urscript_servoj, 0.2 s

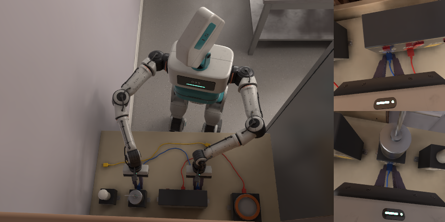R joints 97 25 -110 60 94 -55 24, 699 -193 41, 41 9 -91, 21 -98 0, 21. L joints 101 19 -113 79 80 -66 75, 627 124 41, 40 9 -91, 21 -98 0, 21. Torso joints 329. Base. Camera 867 104 1594, -38 -15 -91, -25 97 -6
servoj([1.6872, 0.4354, -1.9268, 1.0428, 1.6454, -0.9664, 0.4241]) # right
rq_move(214) # right
servoj([1.7652, 0.3401, -1.9703, 1.3702, 1.3995, -1.1517, 1.3166]) # left
rq_move(214) # left
set_torso([0.329])
set_base([0.000, 0.000, 0.0000])

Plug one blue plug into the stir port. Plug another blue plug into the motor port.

servoj([1.6735, 0.4176, -1.9203, 1.0034, 1.6414, -0.9392, 0.4066]) # right
rq_move(255) # right
servoj([1.7532, 0.3311, -1.9753, 1.3270, 1.3684, -1.1239, 1.3055]) # left
rq_move(255) # left
